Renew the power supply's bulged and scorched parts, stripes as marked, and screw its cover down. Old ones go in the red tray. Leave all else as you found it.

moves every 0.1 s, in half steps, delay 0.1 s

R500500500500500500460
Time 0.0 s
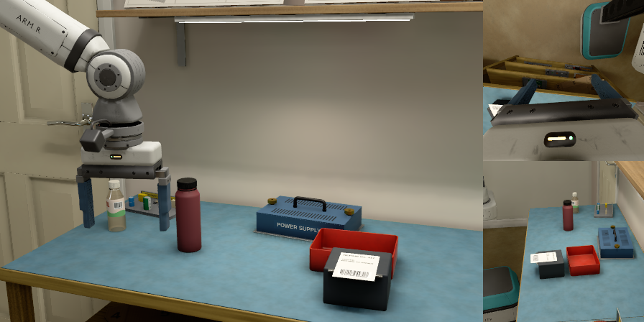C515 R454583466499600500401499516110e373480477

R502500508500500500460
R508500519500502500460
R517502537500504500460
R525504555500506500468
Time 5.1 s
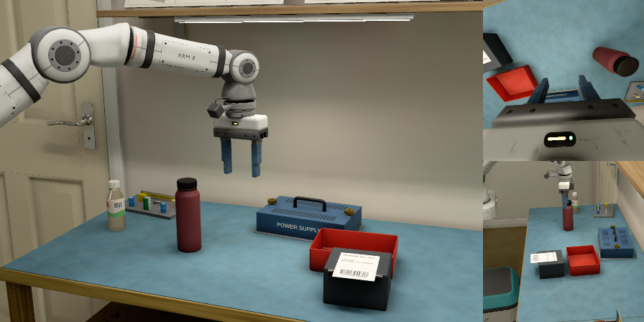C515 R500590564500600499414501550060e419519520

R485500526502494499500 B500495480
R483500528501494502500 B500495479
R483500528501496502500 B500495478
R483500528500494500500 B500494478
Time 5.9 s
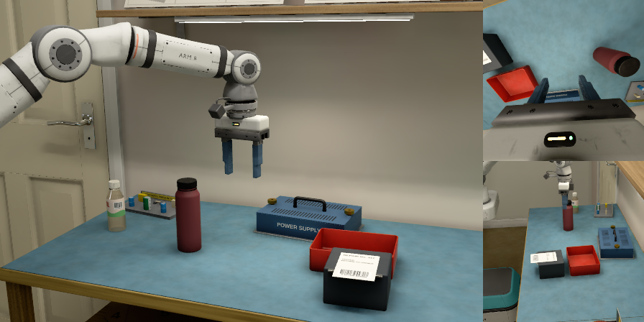C515 R500590564500600500414500551060e419519520

R481500533500494500500 B500492474
R479502535500494500500 B500492474
R477500534500494500500 B500491474
R477500536500492500500 B500490474
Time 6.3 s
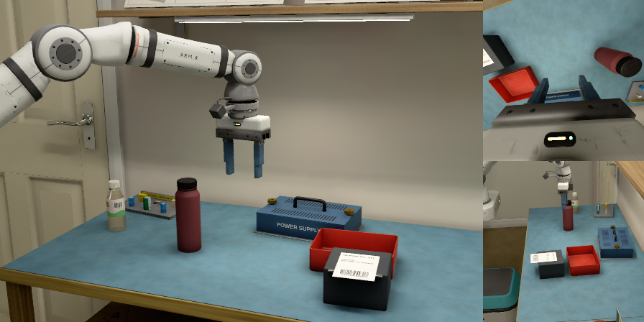C515 R501590563500600500414500551060e419518519

R478500538502492499500 B500490473
R476498539502494499500 B500489472
R477500536500494500500 B500489471
R477500536500492500500 B501488471
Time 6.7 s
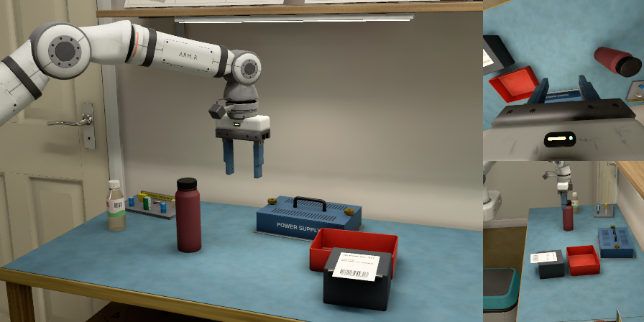C515 R501590562500600500414500552060e419517519

R476500539500492500500 B501488470
R473500544500492500500 B500487471
R472500546500492500500 B501486471
R473500544500492500500 B501486470
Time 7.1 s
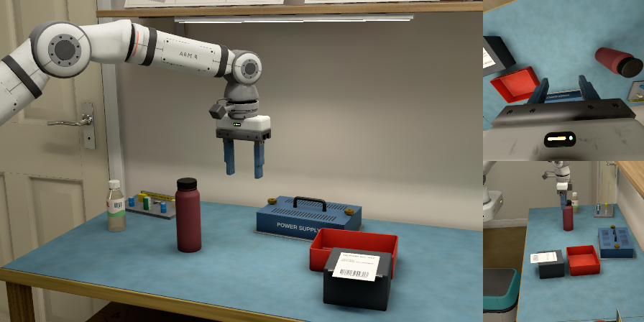C515 R501590562500600500414500552060e419517519

R475500541501492502500 B501485469
R471500542501492502500 B501484469
R473500544500492500500 B502484468
R475502543500492500500 B502483467
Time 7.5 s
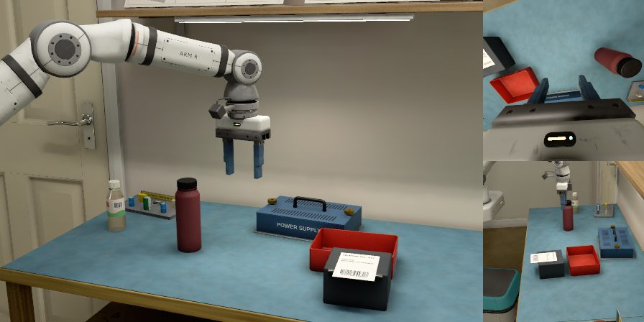C515 R501590562500600500415500552060e419517518

R473500542500490500500 B502482467
R472500544500490500500 B503482467
R470498547500492500500 B503481466
R473500548500492500500 B504480466
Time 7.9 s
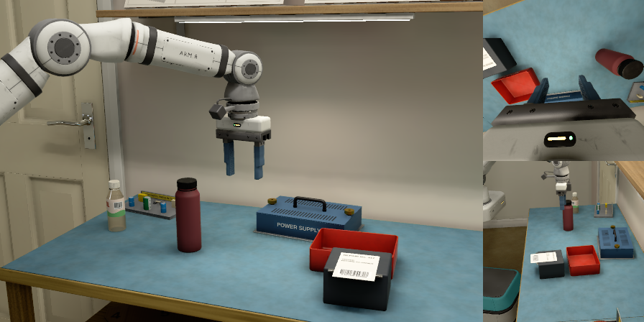C515 R501590560500600500415500552060e420516518

R471500549500490500500 B504480466
R470500547500490500500 B504479466
R467500550500490500500 B504478466
R469498549502490499500 B505477464
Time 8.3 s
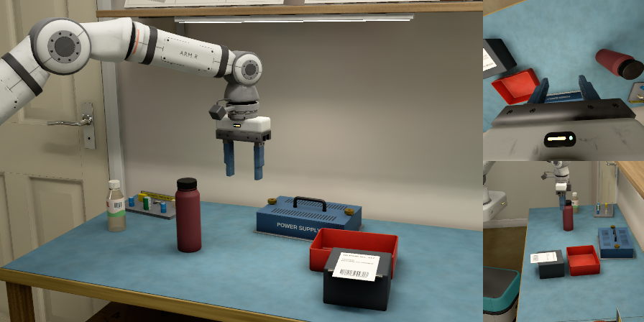C515 R501590560500600499415500552060e419515518

R471500550502490499500 B505477466
R468500552500490500500 B505476467
R464500555500490500500 B505475468
R466502554501490502500 B504474469
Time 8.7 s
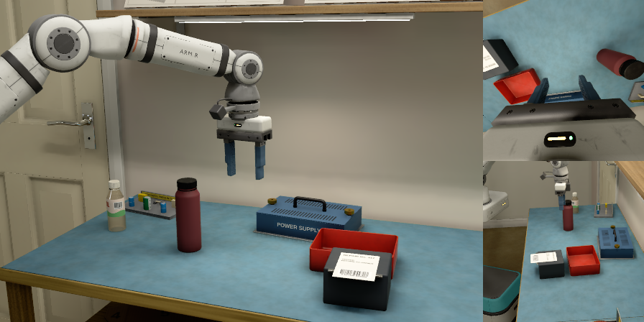C515 R502590559501600500415501553060e420514517

R467500556501490502500 B504474470
R466498554500490500500 B504473467
R471500549500490500500 B504472468
R468502552500490500500 B504471469
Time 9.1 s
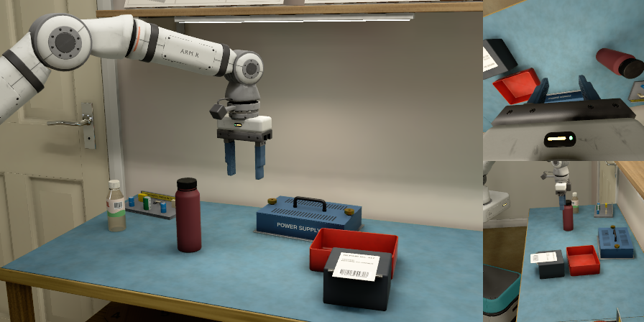C515 R502590560500600500415500553060e420514517

R466498552500490500500 B504470469
R468500554500490500500 B504470470
R464500555500488500500 B503469469
R465500550500490500500 B503468470
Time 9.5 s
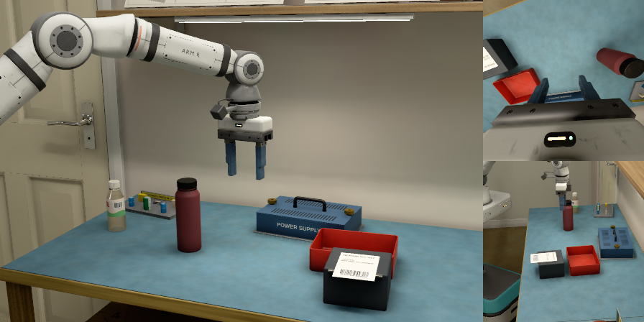C515 R502590560500600500415500553060e421513518

R466500554500490500500 B503467470
R469500551500490500500 B503466468
R471500549501490502500 B502466469
R465500550502490499500 B502465470
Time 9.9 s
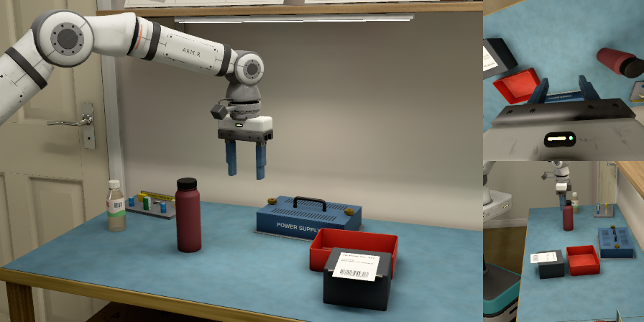C515 R502590560500600499415500553060e421512518

R466500552502490499500 B502464468
R468500547500490500500 B502463469
R468500552500490500500 B502462470
R464498555500490500500 B503461471
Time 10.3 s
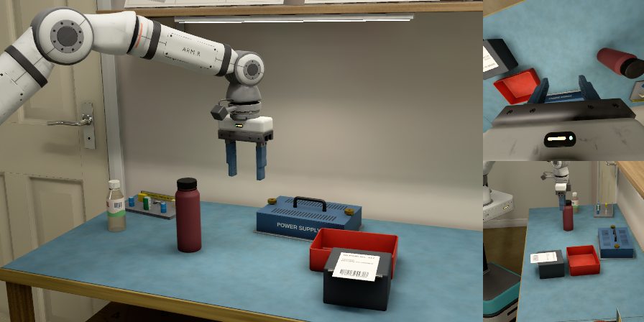C515 R502590559500600500415500553060e421511517

R466500554501488502500 B503460473
R467502556501488502500 B502459476
R462500560500488500500 B501458477
R462498555500490500500 B501457475
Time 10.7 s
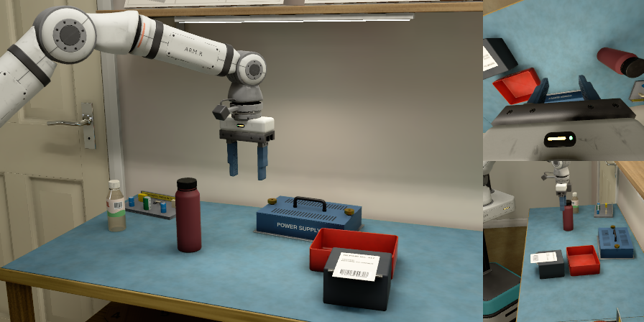C515 R502590560500600500415500553060e422511518

R468500547500492500500 B501457473
R471500542500492500500 B501456472
R470500545500490500500 B501455473
R469500549500490500500 B501454475
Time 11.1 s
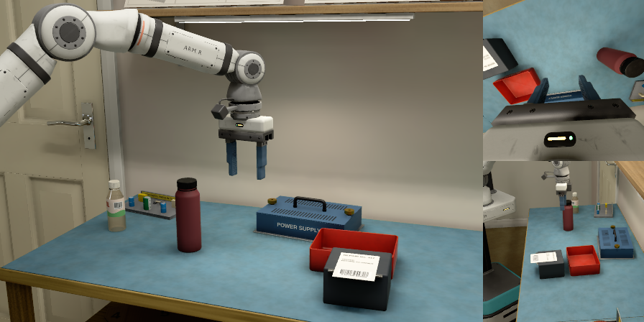C515 R502590560500600500415500553060e422509518

R468502552500490500500 B500454475
R465500550500490500500 B500453476
R466498548500490500500 B500452474
R473500542501492502500 B500451474
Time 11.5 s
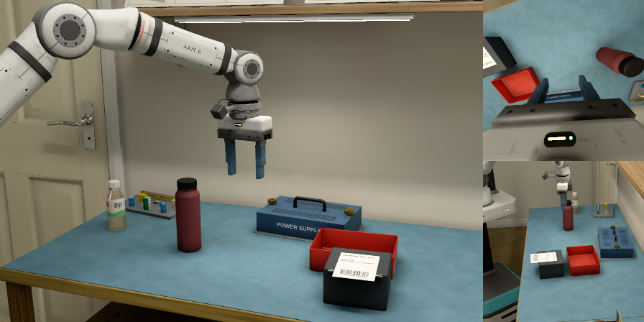C515 R502590561500600499415501552060e422509518

R472500544501492502500 B500451474
R468500547502490499500 B499450475
R468500547502490499500 B499449477
R466498546500492500500 B499448473
